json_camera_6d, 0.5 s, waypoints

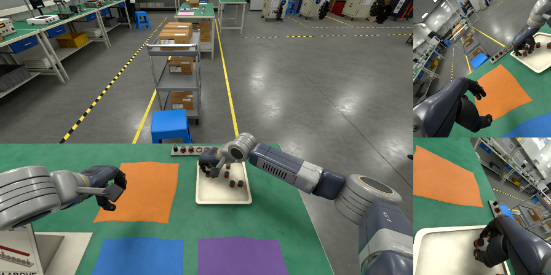R 7 140 712, 0 73 68, -79 -42 45, 15, tips 15 26 124, 15 68 126, 7 44 74, -10 40 66, -21 39 60. L -240 156 476, 0 73 68, 0 68 -73, 42, tips 15 -18 125, 23 -75 125, 6 -75 125, -10 -40 66, -21 -39 60. Base. Head 0 43. Camera 611, 0 -73 -68
{"right": {"position": [0.007, 0.140, 0.712], "rotation": [-0.615, 0.537, -0.577, -0.789, -0.419, 0.450], "gripper": 0.015, "thumb": [0.015, 0.026, 0.124], "index": [0.015, 0.068, 0.126], "middle": [0.007, 0.044, 0.074], "ring": [-0.010, 0.040, 0.066], "little": [-0.021, 0.039, 0.060]}, "left": {"position": [-0.240, 0.156, 0.476], "rotation": [1.000, -0.003, 0.003, 0.004, 0.684, -0.729], "gripper": 0.042, "thumb": [0.015, -0.018, 0.125], "index": [0.023, -0.075, 0.125], "middle": [0.006, -0.075, 0.125], "ring": [-0.010, -0.040, 0.066], "little": [-0.021, -0.039, 0.060]}, "base": [0.000, 0.000, 0.000], "head": [0.000, 0.749]}

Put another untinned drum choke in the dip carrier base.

{"right": {"position": [0.008, 0.140, 0.712], "rotation": [-0.615, 0.537, -0.577, -0.789, -0.420, 0.449], "gripper": 0.004, "thumb": [0.015, 0.033, 0.124], "index": [0.015, 0.057, 0.126], "middle": [0.007, 0.044, 0.073], "ring": [-0.010, 0.040, 0.066], "little": [-0.021, 0.039, 0.060]}, "left": {"position": [-0.240, 0.156, 0.475], "rotation": [1.000, -0.002, 0.004, 0.004, 0.685, -0.729], "gripper": 0.042, "thumb": [0.015, -0.018, 0.125], "index": [0.024, -0.075, 0.125], "middle": [0.006, -0.075, 0.125], "ring": [-0.010, -0.040, 0.066], "little": [-0.021, -0.039, 0.060]}, "base": [0.000, 0.000, 0.000], "head": [0.002, 0.750]}
